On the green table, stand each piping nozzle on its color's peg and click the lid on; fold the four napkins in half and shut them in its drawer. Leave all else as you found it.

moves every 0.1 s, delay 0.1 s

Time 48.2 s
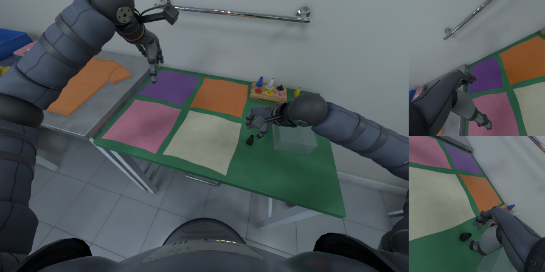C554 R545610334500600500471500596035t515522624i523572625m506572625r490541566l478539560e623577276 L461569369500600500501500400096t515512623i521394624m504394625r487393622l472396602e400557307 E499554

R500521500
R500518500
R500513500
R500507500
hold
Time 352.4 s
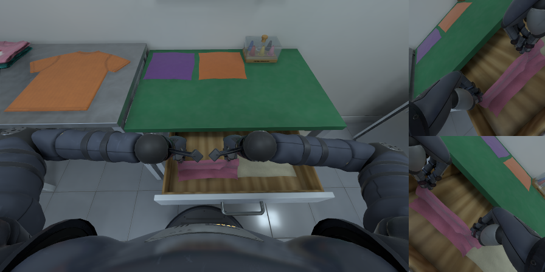C557 R522631309500599484477516596000t516546623i523553626m504547626r487547622l472549609e608589287 L478631309500599484479485403000t515457624i522449626m505451626r488453621l472451609e392581295 E500557

R500512511504500500500 L499512511504500500500
R500512511504500500500 L499512511503500500500
R500512511504500500500 L500512511503500500500
R500512511503500501500 L500512511504500500500
R500512511504500501500 L500512511504500500500e501502499
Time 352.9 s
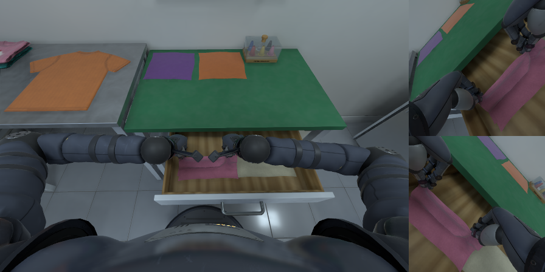C557 R522638316501600492477508597000t516546623i523553626m504547626r487547622l472549609e608592285 L478638315500600491479491403000t515457624i522449626m505451626r488453621l472451609e392584294 E500557

R500513511504501500500 L500512510504500500500e501502499
R500513510503500500500 L500512510e501503499
R500512509 L499513509502500500500e501504499
R500510508501500500500 L499511509
R500509506501501500500 L500509507
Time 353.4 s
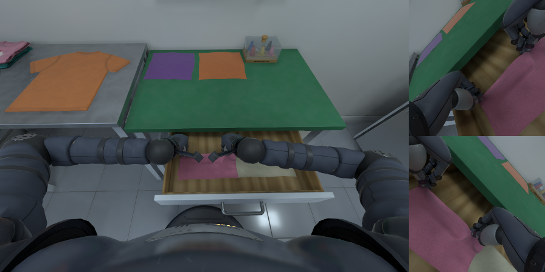C557 R522645322500600497477503597000t516545623i523553626m504547626r487547622l472549609e607594284 L478645322500600497478497402000t515457624i522449626m505451626r488453621l472451609e392586293 E500557

R500507505 L500506505501500500500
R500505503501500500500 L500504503
R500502502 L500503501
hold
hold
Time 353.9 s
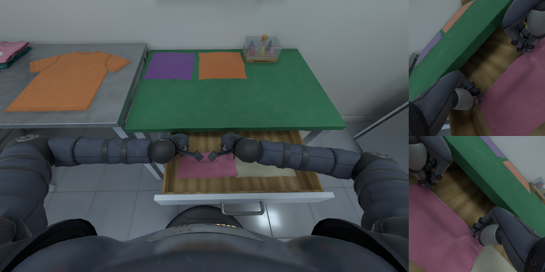C557 R522648324500600498478502597000t516545623i523553626m504547626r487547622l472549609e607595283 L478648324500600498478498402000t515457624i522449626m505451626r488453621l472451609e393587293 E500557

hold
hold
Rt504532481i496477489m501491494r500502500l500502500 Lt505465480i497521490m500510494r499498501l500499500
Rt501513493i498493497m500503498r500508500l499509501 Lt503484492i499507496m500499497r499491501l499493501
Rt499489500i499508499m500515500r499518500l499520501 Lt501508499i499489500m500486499r500484501l499483501
Rt499480501i499514499m501516500r500515500l500521500 Lt501517500i499484500m501482501r500482500l500483500
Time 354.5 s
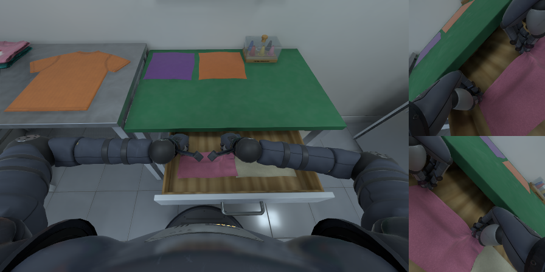C557 R522648324500600498478502597000t516546623i522555627m503549624r487552622l471554610e607595283 L478648324500600498478498402000t515456623i522447626m503449625r487448622l471447610e393587293 E500557

Rt499476502i498514498m501516500r501509499l501513499 Lt501521501i499483499m501483500l501489499
Rt500486501i499509499m501510500r501507500 Lt500514501i500491499m501492500r500493500l501493499
Rt500496501i500502500r500505500 Lt500504501i500498500r500497500
Rm500502501 Lm500501500
hold
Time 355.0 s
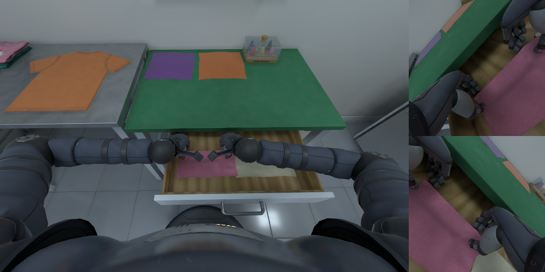C557 R522648324500600498478502597029t515525625i521568625m504568625r488568621l472571609e607595283 L478648324500600498479498402029t515475624i521431626m504431625r487432622l472430609e393587293 E500557

Rt500501500 Li500501500
R500499499
hold
L500499499
hold
hold
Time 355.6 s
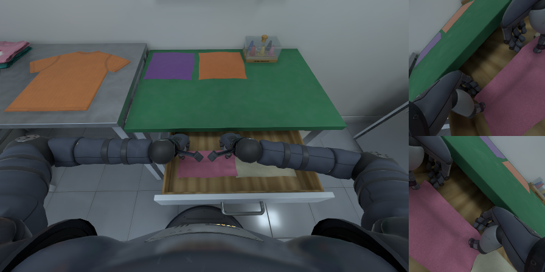C557 R522648324500600498478502597028t515525625i521568625m504568625r488569621l472571609e607595283 L478648324500600498478498402027t515474625i521432626m504432625r487431622l472429609e393587293 E500557

R500499500
R500494498 L500495498
R501486495501500500500 L500486495501500500500
R503481493502500500500t500492500i500508500m500508500r500508500l501508500e505491502 L500480494t500508500i500492500m500492501r500492500l500492500
R503479494t500490500i500510500m500509500r500510500l501510500 L501479493501500500500t500510500i500490500m500490501r500490500l500490500
R503478495t500492500m500508500 L502479494501500500500
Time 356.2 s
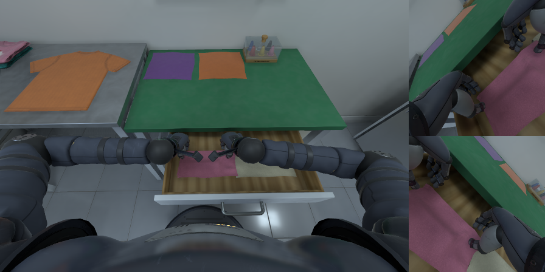C557 R523641322500600500478500597035t515522625i521572626m504572625r487573621l472575610e609592284 L478641322500600499479499402035t515478625i521428626m504428625r487427622l472425609e392585293 E500557

R504478495 L502479496m500496500
R504479495 L501479496e501490506
R504480496 L501479495
R503481497 L501481496
R502484497 L501484497
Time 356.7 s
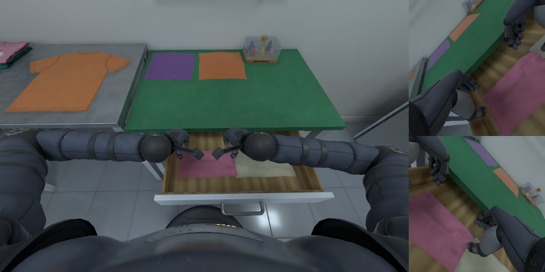C557 R525631319500600500478500597047t515516625i521578625m504578625r487578621l473581609e611588285 L479631319500600500479500402047t515484625i521422626m504422626r487421622l472420609e392582296 E500557

R502490498 L501490498
R501496499 L500496499
hold
hold
hold
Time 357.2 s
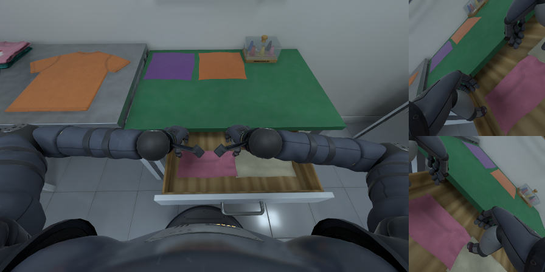C557 R525626318500600500478500597047t515516625i521578625m504578625r487578621l473581609e611587285 L479627318500600500479500402047t515484625i521422626m504422626r487421622l472420609e392580297 E500557

R500496500t500492500i500507500m500507500r500507500l500507500 L500496500t500507500i500493500m500493500r500493500l500493500
R499491500t500486500i500514500m500514500r500514500l499513498 L499491501t500514500i500486500m500486500r500486500l500487498
R497485501 L498485501
R495481502 L495481502
R490478508 L491479508
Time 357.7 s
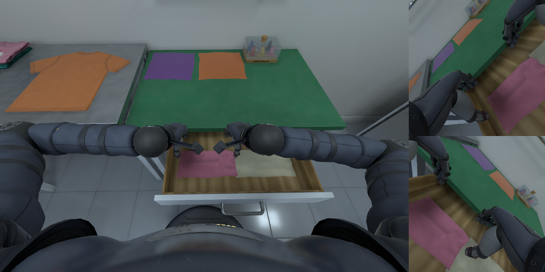C557 R524620319500600500478500597073t515503625i521591626m504591626r487592621l472593608e610585288 L478620319500600500479500402074t515497625i521409626m504409626r487408622l472407607e391577297 E500557

R485478515e484491522 L486478514e486480496
R479481523 L480482523e481479491
R475485529 L475485530e480482486
R473488532 L473488532e481485484
R473489533 L473489533e483486485
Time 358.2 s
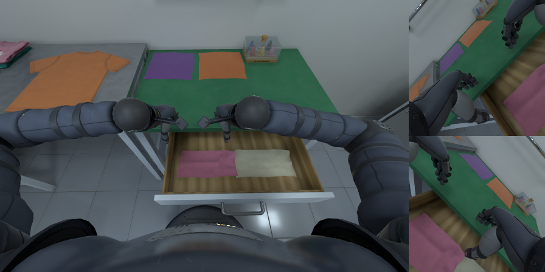C557 R514611330500600500478501597075t515502625i521592625m504592625r487592621l472593608e600582299 L469611330500600500479500402075t515498625i521408626m504408626r487408622l472407607e384569293 E500557

R474490534 L474490534e487488488
R474491535 L474491535
R475494535 L475494537
R476497536501499501500 L477496538501499500500
R478499537501498501500 L478499538
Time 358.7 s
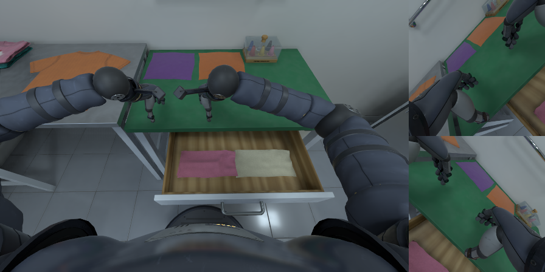C557 R499607352500600499477501597075t515502625i521592625m504592625r487592621l472593608e581578311 L453607352500600500479500402075t515498625i521408626m504408626r487408622l472407607e378563288 E500557

R480501537 L480502539501499500500
R480503537502498501500 L480503540501498499500
R480503538e475492508 L480503539e506498508
R480503538501498500500 L481502539501499500500
R480503537501498500500 L480502540
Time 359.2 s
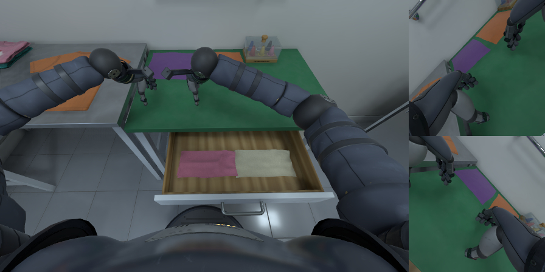C557 R487608373500600500473500596075t515502625i521592625m504592625r487592621l472593608e567574315 L442608374500600500481500402075t515498625i521408626m504408626r487408622l472407607e381562292 E500557

R481503536 L481503539501499500500
R482503535502499501500 L481502537501498500500
R483503532 L483501533
R485503528502499500500e471486502 L486501529502499500500
R488502522501498500500e477482502 L489502524
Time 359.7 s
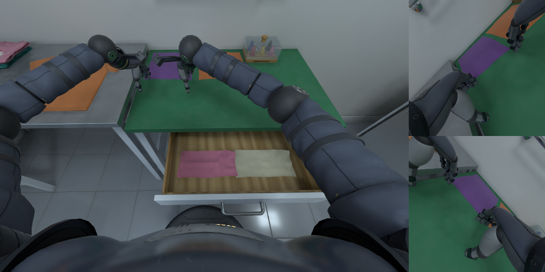C557 R478610391500600501471499596075t515502625i521592625m504592625r487592621l472593608e549569317 L433609394501600501483501401075t515498625i521408626m504408626r487408622l472407607e388563299 E500557

R492501518e482484500 L491501519
R495501513e486489499 L494500512
R496500508e490493499 L496500508
R498500504 L498500504
R500499501501500500500
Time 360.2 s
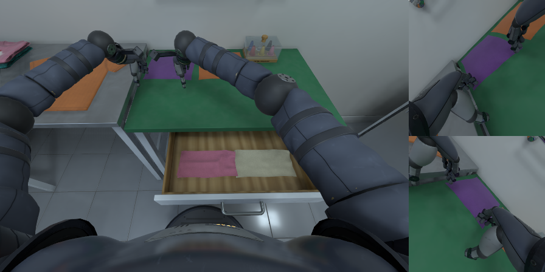C557 R475610397500600501470499595075t515502625i521592625m504592625r487592621l472593608e541563318 L430610400501600502483502401075t515498625i521408626m504408626r487408622l472407607e392563302 E500557

R500499500
hold
B501500500
B509500500
B524500500
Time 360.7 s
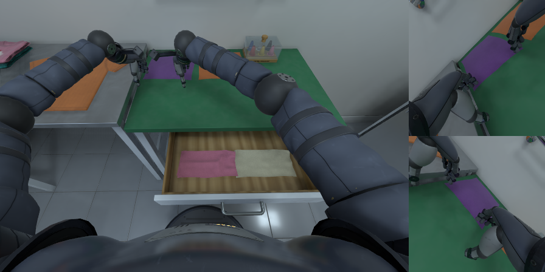C557 R474609398500600502470498595075t515502625i521592625m504592625r487592621l472593608e541563319 L430609401501600503483503401075t515498625i521408626m504408626r487408622l472407607e392564303 E500557

B538500500
B547500500
B548500500
B542500500
B529500500
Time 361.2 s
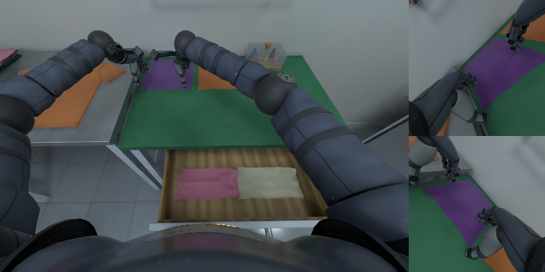C557 R475610397500600502470498595075t515502625i521592625m504592625r487592621l472593608e541563314 L430610400501600502483502401075t515498625i521408626m504408626r487408622l472407607e392563299 E500557

B514500500
hold
hold
hold
hold
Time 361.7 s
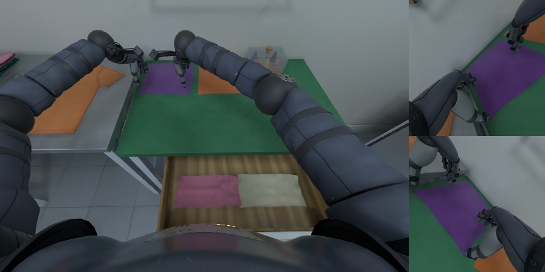C557 R474609398500600502470498595075t515502625i521592625m504592625r487592621l472593608e541563318 L430609401501600502483502401075t515498625i521408626m504408626r487408622l472407607e392563303 E500557

hold
hold
hold
R500502501 L500501501
R500505503 L500504503
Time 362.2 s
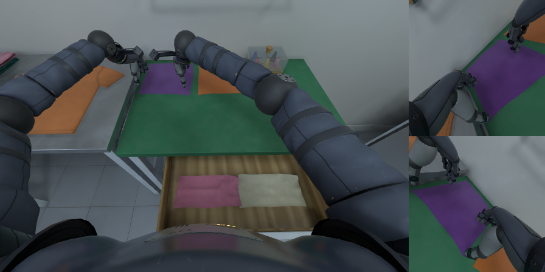C557 R475609397500600502470498595075t515502625i521592625m504592625r487592621l472593608e541563318 L430610401501600502483502401075t515498625i521408626m504408626r487408622l472407607e392563302 E500557

R499507505e495498498 L500507504
R499508506e492497498 L500508505
R500509507e489498498 L500509505
R500511507 L501511506
R499510506 L501511505500499500500
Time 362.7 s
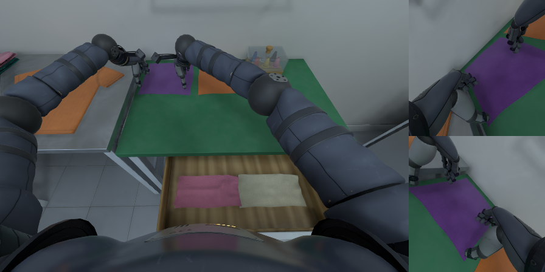C557 R474615401500600502470498595075t515502625i521592625m504592625r487592621l472593608e535562317 L430615403501600502483502401075t515498625i521408626m504408626r487408622l472407607e395565304 E500557

R499509504 L500509504
R500508502 L500507503
R500509501 L500507502
R500509501 L500508501
R500509501 L500509500
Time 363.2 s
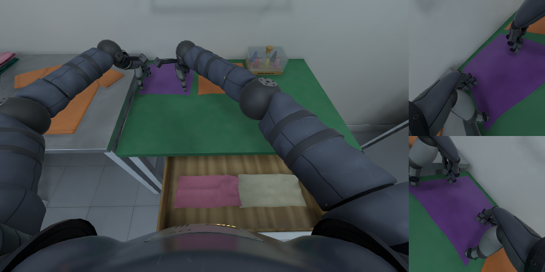C557 R474620402500600502470498595075t515502625i521592625m504592625r487592621l472593608e531564315 L430619405501600502484502401075t515498625i521408626m504408626r487408622l472407607e397568305 E500557

R500507501 L500507500
R500504500 L500505500
R500502500
hold
hold
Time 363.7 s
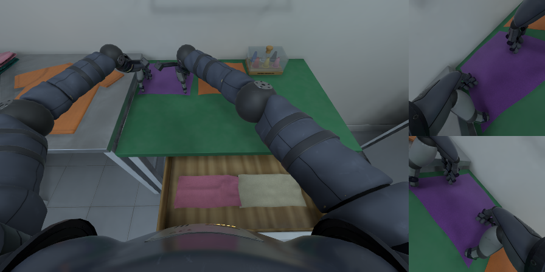C557 R474622402500600502470498595075t515502625i521592625m504592625r487592621l472593608e529565314 L430622405501600502484502401075t515498625i521408626m504408626r487408622l472407607e398569305 E500557

hold
R501500500 L500500500
R501501500 L500502500
R500502500
R500502500 L500502500
R500502500 L500502500
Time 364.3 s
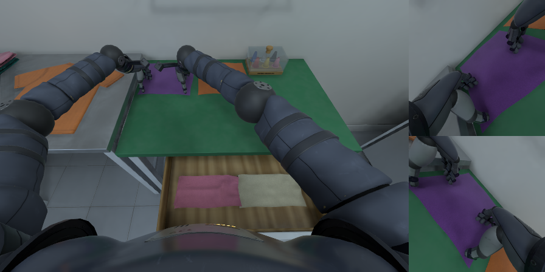C557 R474623403500600502470498595075t514502625i521592625m504592625r487592621l472593608e529565314 L430622405501600502484502401075t515498625i521408626m504408626r487408622l472407607e398569305 E500557

L500503500
R500503500t501500500 L500504500
hold
L500505500
hold
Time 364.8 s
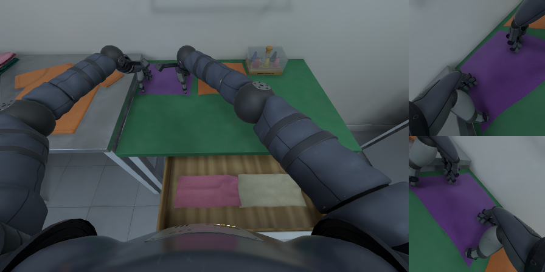C557 R474623403500600502470498595074t515502625i521592625m504592625r487592621l472593608e528565314 L430623405501600502484502401075t515498625i521408626m504408626r487408622l472407607e398569306 E500557

R500504501 L500505500i500499500r500502500l500502501
L500506500t500495500i500501500m500501499r500505500l500504502
Rt500507500i500492500m500492500r500491500l501490502 Lt500488500i500505500m500503499
Rt500501500i500499500m500499500r500494500l501495502 Lt501481500i500509500m500505499
R499504501t500509500i500496500m500498499r500495500l500496501 Lt501477499i500510500m500506500r500503500l501503500
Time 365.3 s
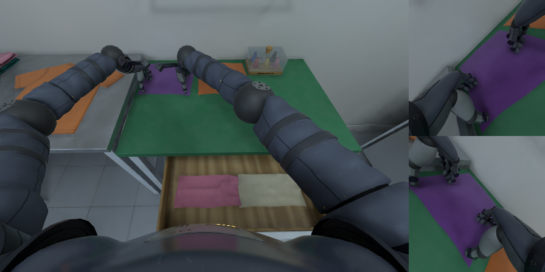C557 R474623403500600502470498595069t515504624i521587626m504587626r487586621l473587609e528565315 L430623405501600501484501401069t515497624i521413626m504411625r487412622l472410609e398569306 E500557

R500502502500500500500t500506500i500496500m500495500r500495500l500496500 L500502502500500500500t501500500i500501500m500503501
Rt501505500i500496500m500495500l500496500 L500502502t500503500i500503500m500505501r500505500l500504500
R500502502t501504500i500496500m500495500l500497500 Lm500505501r500505500l500504500
Rt501504500i500499500m500499500r500497500l500498500 Lt500498500i500500499m500500499r500505500l500505500
Rt501512500i500495500m500498500l500498500 Lt501488499i500502499m500501499l500503500
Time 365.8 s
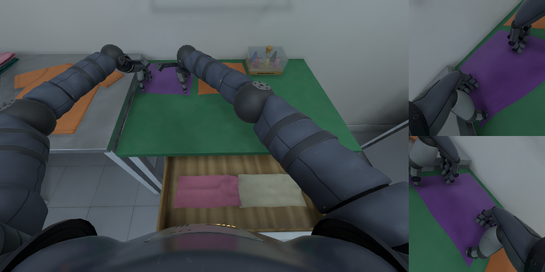C557 R474623403500600501470499595063t515505624i521583626m504584625r487581621l472583610e528565314 L430623405500600501484501401061t515494625i521419626m504417626r487418622l473416609e399569306 E500557

Rt501520498i500491499m500496499r500497500l500498500 Lt501480498i500506499m500503499
Rt501523498i500489499m500494499l500498500 Lt501477497i500509499m500505499r500502500l500501500
Rt501521497i500490499m500492499r500495500l500495500 Lt500501500i500500501m500500501r500500499l500499500
Rt499492501i500505501m500501501r500502500l500502500 Lt500509501i500496501m500500501r500499500
Rt499485502 Lt500513502
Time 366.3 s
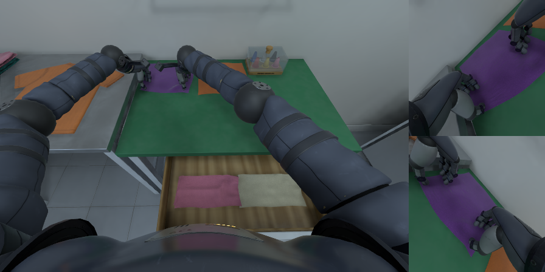C557 R474623403500600501470499595031t516528622i521571625m504576624r488577622l472578610e529565314 L430623405501600501484501401042t515478623i521423625m504419625r487421621l473418609e398569306 E500557

Rt499480502i500510501 Lt500511501i500497500
Rt499484501i500504500 Lt500510501i500499500
Rt499487500 Lt500509500
Rt499489500
Ri500499500
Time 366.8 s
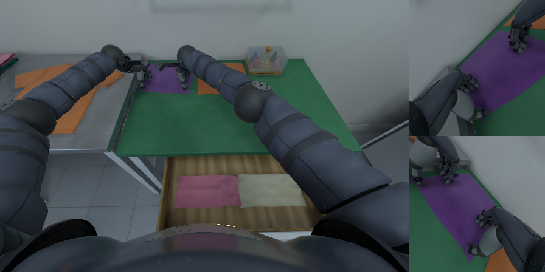C557 R474623403500600501470498595056t515510625i521581626m504580625r487580621l472583610e528565314 L430623405501600501484502401054t515488625i521420626m504419625r487419622l473418609e399569306 E500557

Rt500494500
Rt500496500
Lt500503500
Rt500498500
hold
Rt501499499 L500503500t501502500
R500504500t501500499 L500504500
Lt501501500
R499504500t501501500 L499505499
Rt501502501 Lt501500500
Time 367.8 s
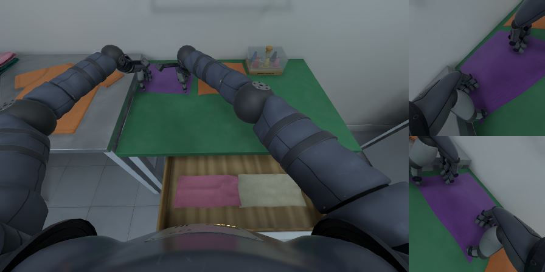C557 R474623403500600502470498595056t515509624i521580626m504581625r487580621l472583610e528565314 L430623406500600501484502401054t515489624i521420626m504419625r487419622l473418609e399569306 E500557

R499505500t501503501 L499506500
Rt501503501 Lt501500500
Rt501504500 L500506500
Rt502504500
Lt501499501
Rt502504500
Rt502505500 Lt502498501
Rm500499500
Rt503506500
Rt502506500i500497500m500497500r500498500l500499500 L499507501t502497500i500502500m500503500r500503500l500502500
Rm500499500r500494500l500494500 Lt501491499i500505500r500506500l500505500
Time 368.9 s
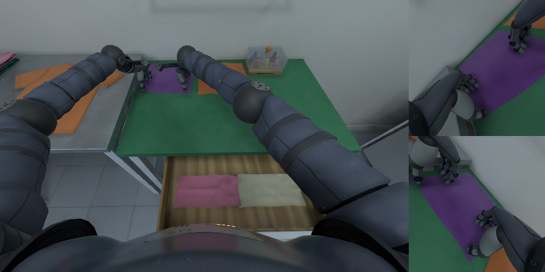C557 R474623403500600501470499595054t514511624i521580626m504581625r487580621l472583610e528565314 L430623406500600501484501401053t514487625i521420626m504420625r487419622l473418609e399569306 E500557

Rt502518498i500491499m500495499 Lt502478497i500511499m500506499l500505500
Rt503530494i499486497m500492498l500495500 Lt503468492i499516497m500508498r500505500l500505500
Rt503535492i499484497m500491498r500497500l500497500 Lt503468492i499514497m500509498r500504500l500505500
Rt503530491i500486496m500490498r500494500l500494500 Lt502479494i500510498m500509499r500507500l500507500
Rt501510498i500491499m500493500r500492500l500492500 Lt498519505i501491502m500498502r500501500l500501500
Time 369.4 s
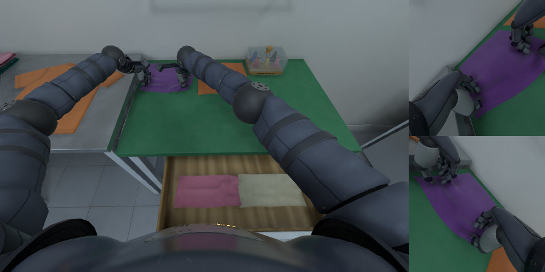C557 R474623403500600502470498595007t517545617i521564623m504570623r488572622l472574610e528565314 L430623406501600502484502401007t517456618i520437623m504431623r487429622l473427609e399569306 E500557

Rt499495503i500496500r500492500l500492500 Lt498525507i501486503m500494503r500497500l500497500
Rt499489505i500500501m500497501r500493500l500493500 Lm500493502l500495500
Rt499489505i500501502m500497501r500494500l500495500 Lt499512502i500490501m500494502
Rt499491503i500502501 Lt500511501
R500501501500500500500i500502501r500497500l500497500 L500501501500500500500t500512501m500496501
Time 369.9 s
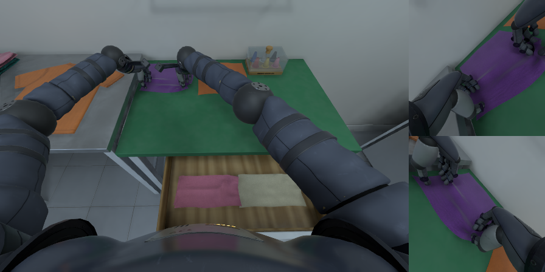C557 R474623403500600502470498595011t516537622i521560624m504567624r488562622l472564610e528566314 L430623406501600502484502401033t515474623i521424626m504426625r487426622l472423609e399569306 E500557

Rt500498501i500501500m500497500r500498500 Lt500512501i500501500
Rt500499501 Lt500509501i500504500
Ri500499500
Rm500499500r500499500l501499500 Lm500499500
Rt499489502i500508501m500505501r500510500l501508500 Lt500505501
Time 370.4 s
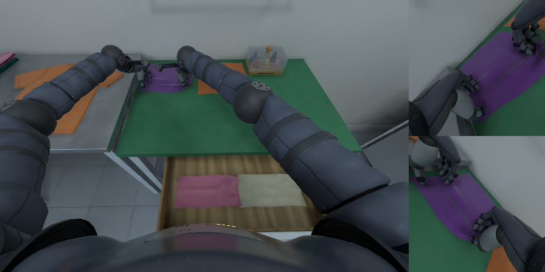C557 R474623403500600502470498595012t516535623i521561624m504564625r488559622l472562610e528565314 L430623406501600502484503401043t515482624i521425626m504424626r487426622l472423609e399569306 E500557

Rt499481502i500513501m500511501l500510500 Lm499500500
Rt499478502r500510500l501510500 Lt500504501m500501500
Rt499478501m500506500r500508500l500509499
Rt499482500 Lm500501500
Rt499485500 Lt500503500
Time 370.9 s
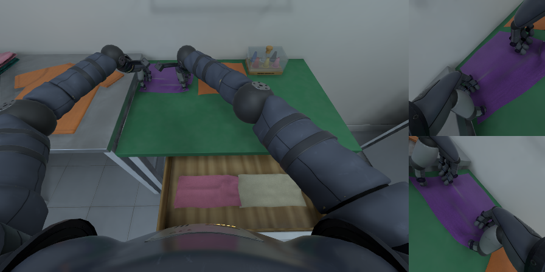C557 R474623403500600502470498595041t515518624i521574625m504574625r487574622l473576609e528565314 L430622406501600502484502401042t515482625i521425626m504425626r487426622l472423609e399569306 E500557

Rl500501500 Lm500501500
Rt499492500
Rt500494500 Lt500502500
Rt500496501
Rt500498501
Rt500504501i500495500m500495500r500495500l500495500 Lt500511500i500492500m500492500r500491500l500491500
Rt500505500 L499501501t500522499i500484500m500483500r500485500l500486499
Rt500506500i500495500m500495500r500495500l500495500 L499499501t501530498i500480500m500480500r501483500l500484497
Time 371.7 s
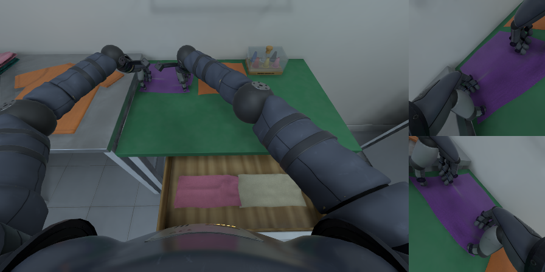C557 R474623403500600502470498595043t515515624i521573625m504573625r487574622l473576609e528565314 L430623406501600502484502401043t515483625i521424626m504424626r487424622l472421610e399569306 E500557

Rt501506500i500495500m500495500r500495500l500495500 L500498502t501528496m500484499r500481499
Ri500495500m500495500r500495500l500495500 L500497503t500505499m500489499
Rt501507500i500495500m500495500r500495500l500495500 L500497503499500500500t500494501m500495499r500496499
Rt501502500i500495500m500495500r500495500l500495500 L500497503t500491502r500501500
Ri500495500m500495500r500495500l500495500 L500498503t500495501
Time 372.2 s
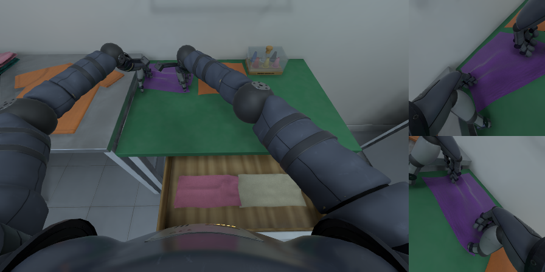C557 R474622403500600502470498595033t514516625i521564625m504565625r487565622l472567609e528565314 L430621407501600502484502401090t515508623i521404626m504402625r488402621l472405607e400569307 E500557

Ri500495500m500495500r500495500l500495500 L500498504m500502501
Ri500495500m500495500r500495500l500495500 L500499504
Ri500495500m500495500r500495500l500495500 L500500504m500502500
Ri500495500m500495500r500495500l500495500 L500500504499501501500
Ri500494500m500495500r500495500l500495500 L499501504
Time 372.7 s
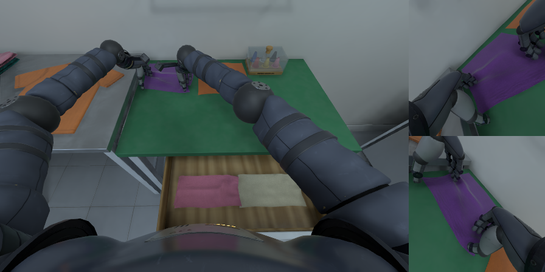C557 R474623403500600502470498595026t515516625i521557626m504557626r487557622l472559609e528565314 L430620408501600501484502401084t515503624i521404626m504404626r488403621l472405607e401568308 E500557

Ri500494500m500495500r500494500l500495500 L499502504
Ri500494499m500495500r500494500l500495500 L500504503
Ri500495499m500494500r500494500l501495500 L501504502
Rt501516498i500495498m500498499 L500504501
Rt503532492i499488494m500495496 L499504500
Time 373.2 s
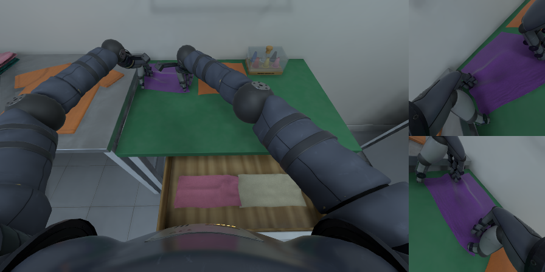C557 R474623403500600502470498595018t515516625i521548625m504549626r487549622l472551609e528565314 L430621410500600501483501401084t515503624i521404626m504404625r488403621l472405607e404568309 E500557

Rt505546484i498482491m501491494l500499500 L500503500
Rt505540482i497483490m501490494
hold
Rt505537482i497481489m499489495
Rt505537482
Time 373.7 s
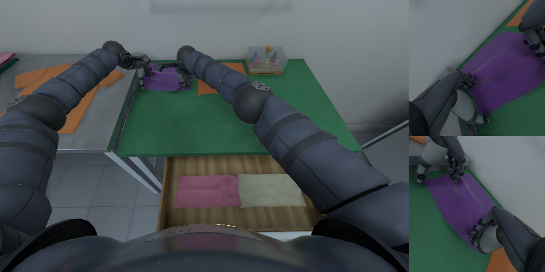C557 R474623403500600502470498595000t515531623i521545624m504546624r487547622l472549609e528565314 L430622410500600501483501401084t515503624i521404626m504404625r488403621l472405607e404569309 E500557

Rt505538482
hold
hold
hold
Rt505538481
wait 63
L500498501
L500495501
L500492500
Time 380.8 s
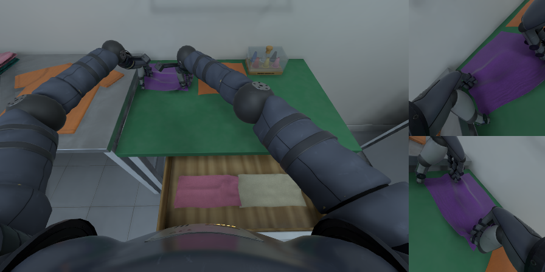C557 R474623403500600502470498595000t515532623i521546624m505546625r487547622l472549609e528565314 L430621410500600501483501401084t515503624i521404626m504404625r488403621l472405607e404568309 E500557

L500491500
L500493501
L500495501
L501497500
hold
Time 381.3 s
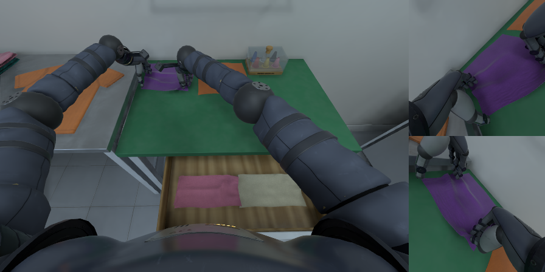C557 R474623403500600502470498595000t515532623i521546624m505546625r487547622l472549609e528565314 L430617410500600501483501401084t515503624i521404626m504404625r488403621l472405607e403567309 E500557

L500501501
Lt500495500i500503499m500505500r500505500l500509502
L500500501t500487500i500511499m500512500r500513500l500512503
Lt500487500i500511500m500512500r500513500l500511502
Lt500488500i500513500m500512500r500512500l500506501
Lt500495500i500504500m500501500r500505500l500501500
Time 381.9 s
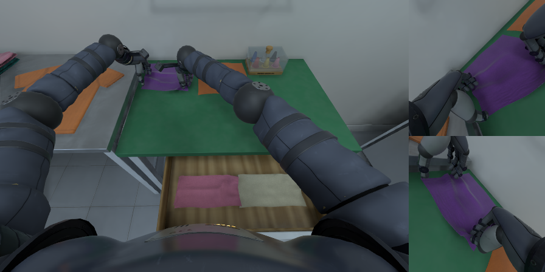C557 R474623403500600502470498595000t515532623i521546624m505546625r487547622l472549609e528565314 L430617410500600501483501401064t515492624i521413625m504414625r488414621l472416609e403567309 E500557

Lt501482498i500510499m500504499r500504500l500501500
Lt499500500i500501500m500501500
Lt500487499i500509500m500506500
Lt499506501i500499501m500502501
hold
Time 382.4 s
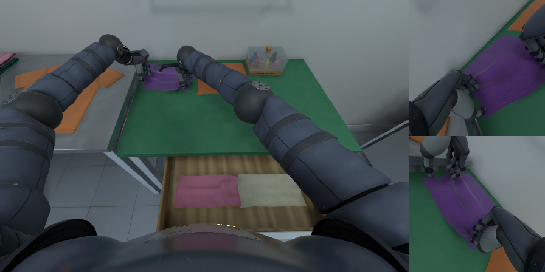C557 R474623403500600502470498595000t515532623i521546624m505546625r487547622l472549609e528565314 L430617410500600501483501401040t515478624i521425625m504421625r488421621l472419609e403567309 E500557

hold
hold
hold
L500500500
hold
hold
